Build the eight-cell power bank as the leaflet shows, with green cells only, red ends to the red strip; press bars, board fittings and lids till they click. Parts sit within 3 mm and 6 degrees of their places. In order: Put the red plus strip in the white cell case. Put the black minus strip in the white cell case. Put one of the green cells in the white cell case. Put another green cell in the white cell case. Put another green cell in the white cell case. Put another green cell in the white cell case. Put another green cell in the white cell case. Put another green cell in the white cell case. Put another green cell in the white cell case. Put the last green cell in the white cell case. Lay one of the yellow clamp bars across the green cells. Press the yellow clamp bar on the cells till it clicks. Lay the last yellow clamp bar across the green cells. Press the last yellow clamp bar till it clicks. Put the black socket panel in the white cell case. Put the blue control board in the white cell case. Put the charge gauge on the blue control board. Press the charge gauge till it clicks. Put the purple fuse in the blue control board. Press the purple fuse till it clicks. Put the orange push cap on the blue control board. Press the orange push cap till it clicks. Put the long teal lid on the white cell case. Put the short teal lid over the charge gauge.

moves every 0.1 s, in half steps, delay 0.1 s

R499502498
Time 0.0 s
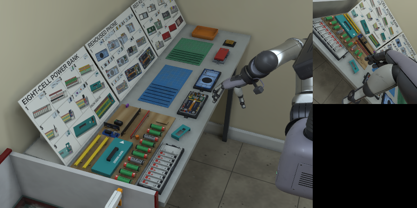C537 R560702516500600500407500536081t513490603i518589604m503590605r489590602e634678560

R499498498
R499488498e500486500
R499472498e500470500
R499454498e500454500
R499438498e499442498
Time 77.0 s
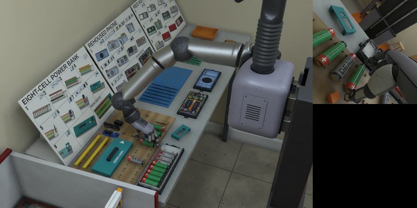C537 R489759531500600500592500460049t513497605i512582605m505536562r492534555e522672555

Rt500504500i500496500
Ri500495500
Rt500504500
Rt500504500i500496500
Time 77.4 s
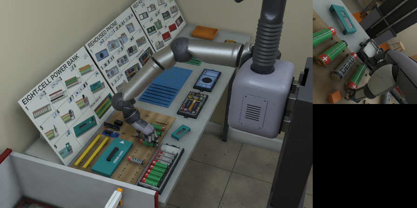C537 R489760531500600500592500460044t513501605i513578605m505536562r492534555e522673555

Rt500504500i500496500
Rt500503500i500497500
Rt500511500i500489500m500500498r500500499
Rt500519500i501481500m500500497r500500497
R500500500t501522499i502478499
R500492500t501524498i502477498m500500497
R500482497m500500497r500500498
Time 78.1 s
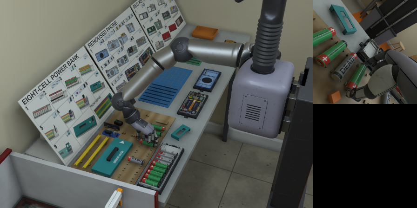C537 R489760531500600500592500460040t513503605i512575606m505536560r492534553e522672555

R506464488r500500498
R515450474m500500497r500500498
R532454446
R547468419m500500498r500500498
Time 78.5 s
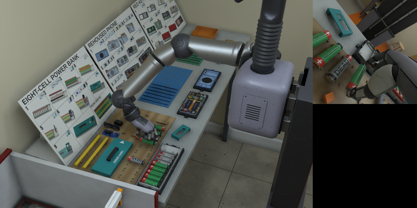C537 R490755529500600500592500460039t512504605i513574606m505536556r492534551e522668556

R556484402
R560494397m500501498r500501498
R555502408
R546506422
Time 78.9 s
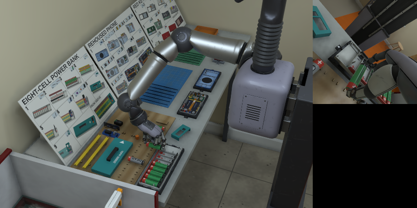C537 R497751516500600500592500460039t512504605i513574606m505536554r492534549e522662554

R535512443498500501500
R523514460t502523498m500501499r500501499
R513512478
hold
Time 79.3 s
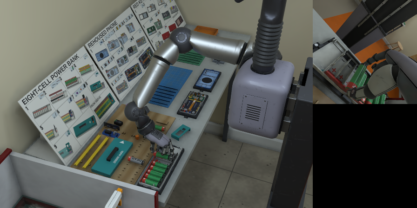C537 R503752505500600500592500460039t512504605i513574606m505537553r492535548e521661550

hold
hold
R502502499
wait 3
R502504499501500502500
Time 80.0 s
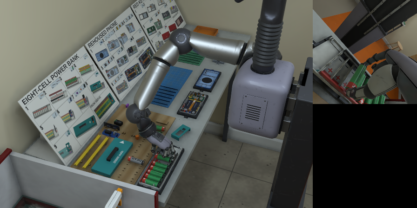C537 R504753504500600500592500460040t513504605i513574606m505538552r492536547e521661549

R503504500502502503500
R503508500
R502512499
R500516500
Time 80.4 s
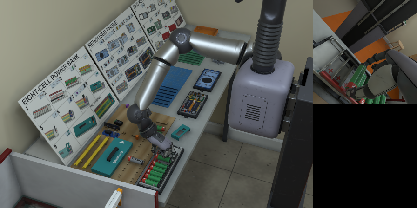C537 R504754504498600501591502459040t513504605i513574606m505538552r492536547e521661549

R500516500t501517499i501483499
R500512500t500506500i500494500
Rt500499500i500501500
Rt500498500i500502500
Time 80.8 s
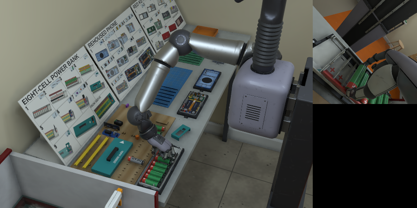C537 R504756504498600501591502459041t513503605i512575605m505538552r492536547e521662549

Rt500497500i500503500
Rt500497500i500503500
Ri500503500
hold
Ri500502500
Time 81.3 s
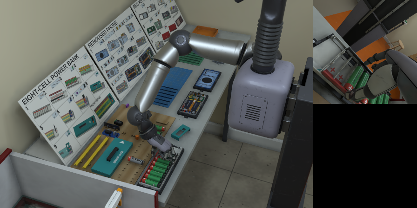C537 R504756504498600501591502459047t513499605i512579605m505538552r492536547e521662549

hold
Ri501500500
Rm500499503r500499503
Rt500499500i501500500m500498506r500499504
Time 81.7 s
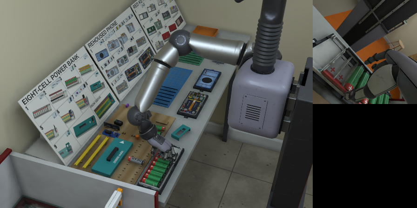C537 R504756504498600501591502459048t513499605i513580605m505538552r492536547e521662549

Ri500501500m500499507r500499504
Rm500499506r500499505
R500500500m500500504r500499504
R500490503m500500503
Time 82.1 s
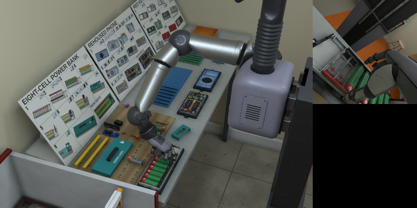C537 R504756504498600501591502459049t513498605i513581605m505536560r492534553e521662549

R498480511t500499500r500500502
R493478540
R486482574
R480490606
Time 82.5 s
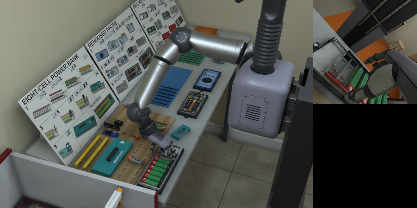C537 R504753507498600501591502459049t513497605i513581605m505536562r492534555e521660550

R476494627499498498500
R473498636
R474502638
R475506629500500497500
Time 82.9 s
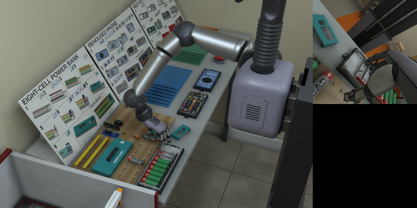C537 R500752527499600500592501460050t513497605i513581605m505536562r492534555e525660560

R479512614
R484520585
R491524554
R495520529
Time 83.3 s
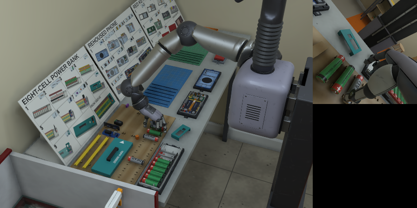C537 R496754544500600500591500460050t513497605i513581605m505536562r492534555e528663566

hold
hold
R500504500
hold
hold
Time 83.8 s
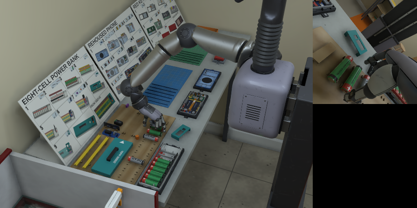C537 R496755546500600500591500460050t513497605i513581605m505536562r492534555e528665567

R500512497
R500520497
R500526497
R499526498
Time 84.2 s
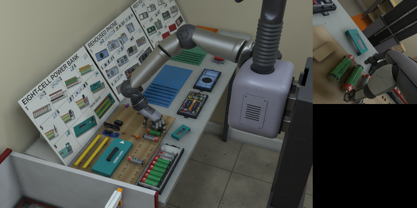C537 R496757546500600500591500460050t513497605i513581605m505536562r492534555e527666566

hold
hold
R502506499
Rt500504500i500496500
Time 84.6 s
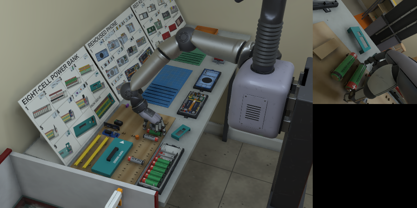C537 R496760546500600500592500460050t513497605i513581605m505536562r492534555e527668566

Rt500505500i500495500
hold
Rt500504500i500495500
Rt500499500i500495500
Rt500504500i500496500
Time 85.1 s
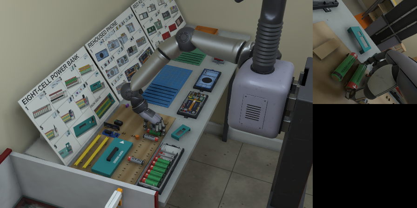C537 R496760546500600500592500460043t513501604i513576605m505536562r492534555e527668566

Rt500513500i500489500m500500498r500500498
Rt501523499i501482499m500500497
R500500500t501524499i501479499r500500497
R500490500t501524498i501477498m500500497
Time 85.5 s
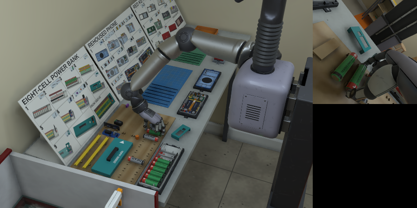C537 R496760546500600500591500460040t513503604i513574605m505537560r492534554e527668566

R501476494m500500497r500500498
R506458478r500500498
R514448452m500500497r500500498
R524456419
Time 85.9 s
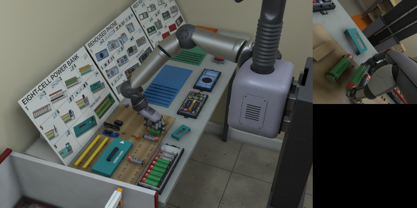C537 R496756545500600500592500460039t513504605i512574605m505537557r492534551e527666566

R532472390i502477498m500500498r500500498
R539488370m500500498r500500498
R540496364
R538502375
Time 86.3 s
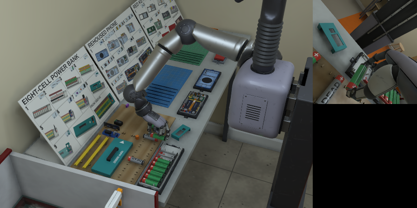C537 R501751528499600500592501460039t512504605i512574605m505537554r492534549e526659562

R533506395m500501499r500501499
R524510422
R516516445
R509514468
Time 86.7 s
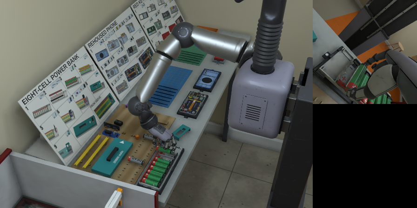C537 R506752512500600501591501460040t512504605i512574605m505538553r492535548e523658555

Rr500501499
hold
hold
R502502499
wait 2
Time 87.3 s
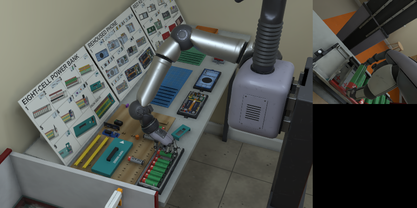C537 R506753509500600500592500460040t512504605i512574605m505538553r492536547e522659553

R503502500501500502500
R503504500501500504500
R503508500
R501512502
R500516500501500502500
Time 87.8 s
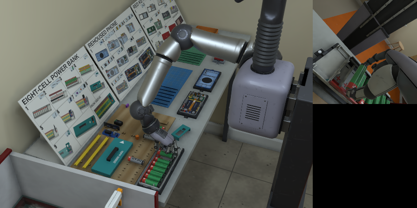C537 R507754509498600501592502460040t512504605i512574605m505538553r492536547e522659553

R500518500t500517499i502482499
Rt500506500i501494500
Rt500499500i500501500
Rt500498500i499502500
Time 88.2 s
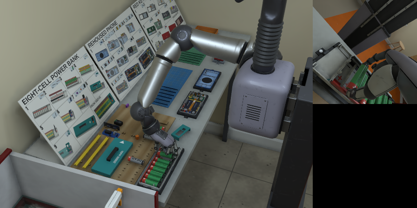C537 R507755509498600501591502460041t512503604i513574605m505538553r492536547e522660553

Rt500497500i499503500
Rt500497500i500504500
Rt500497500i500504500m500499504r500499504
Ri501504500m500499506
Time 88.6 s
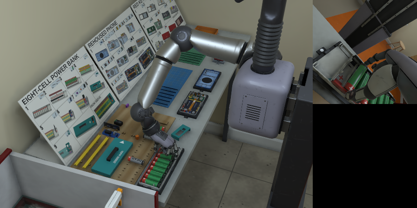C537 R507756509498600501591502460046t512499604i512579605m505538553r492536547e522660552

Ri501502500m500499507r500500505
Ri501500500m500500505r500499505
Ri500499500m500500504
Rr500499503
